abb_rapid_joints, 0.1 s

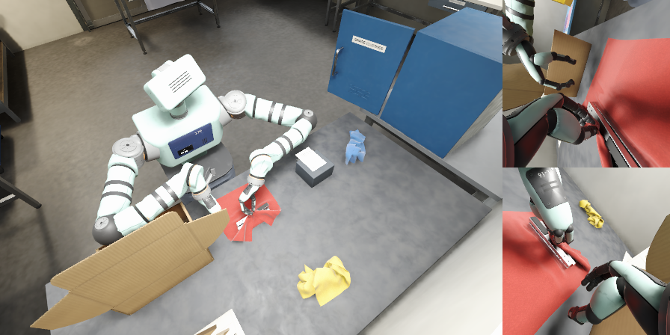R joints 93 51 -68 134 102 -116 135, 411 -64 72, -14 -1 -99, 99 7 -14, 39, tips 12 14 105, 18 65 106, 3 66 106. L joints 74 62 -60 128 80 -60 3, 465 59 51, 46 -1 -89, 1 100 -1, 0, tips 13 -36 104, 18 -47 105, 3 -47 104. Torso joints 177. Base. Camera 884 -138 925, -54 28 -79, 54 84 -7
T_ROB_R: MoveAbsJ [92.7,51.3,-68.4,133.7,102.0,-115.9,135.1], vmax, fine, tool0;
T_ROB_R: g_MoveTo 39.3;
T_ROB_R: Set_thumb [12.1,13.5,104.7];
T_ROB_R: Set_index [18.0,65.2,105.5];
T_ROB_R: Set_middle [3.4,65.5,105.6];
T_ROB_L: MoveAbsJ [74.1,61.6,-59.9,127.9,79.7,-59.9,3.4], vmax, fine, tool0;
T_ROB_L: g_MoveTo 0.0;
T_ROB_L: Set_thumb [12.6,-35.7,103.6];
T_ROB_L: Set_index [18.0,-46.9,104.8];
T_ROB_L: Set_middle [3.2,-47.3,104.5];
Set_torso [176.5];
Set_base [0.0,0.0,0.0];

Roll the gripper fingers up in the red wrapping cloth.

T_ROB_R: MoveAbsJ [92.5,51.2,-68.4,133.6,101.8,-115.8,135.0], vmax, fine, tool0;
T_ROB_R: g_MoveTo 39.6;
T_ROB_R: Set_thumb [12.2,13.2,104.7];
T_ROB_R: Set_index [18.0,65.4,105.5];
T_ROB_R: Set_middle [3.4,65.6,105.5];
T_ROB_L: MoveAbsJ [73.4,61.6,-60.4,128.7,78.0,-59.9,4.2], vmax, fine, tool0;
T_ROB_L: g_MoveTo 0.5;
T_ROB_L: Set_thumb [13.1,-38.7,102.5];
T_ROB_L: Set_index [17.5,-44.3,103.9];
T_ROB_L: Set_middle [3.2,-46.7,104.3];
Set_base [0.0,-0.2,0.0];
